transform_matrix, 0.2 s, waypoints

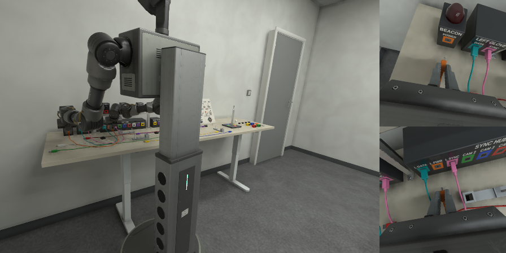R 651 7 50, 62 -11 -78, -18 -98 0, 12. L 702 283 51, 62 -11 -78, -17 -98 0, 12. Base. Camera -709 565 429, 67 -70 -23, -71 -70 6
right matrix: 0.766 -0.181 0.616 0.651 -0.141 -0.983 -0.113 0.007 0.627 0.000 -0.779 0.050; gripper: 0.012
left matrix: 0.768 -0.174 0.617 0.702 -0.138 -0.985 -0.107 0.283 0.626 -0.003 -0.780 0.051; gripper: 0.012
base: 0.000 0.000 0.000

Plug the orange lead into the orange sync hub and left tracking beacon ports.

right matrix: 0.766 -0.181 0.617 0.651 -0.141 -0.983 -0.113 0.007 0.627 0.000 -0.779 0.051; gripper: 0.000
left matrix: 0.758 -0.183 0.625 0.722 -0.143 -0.983 -0.115 0.279 0.636 -0.002 -0.772 0.051; gripper: 0.000
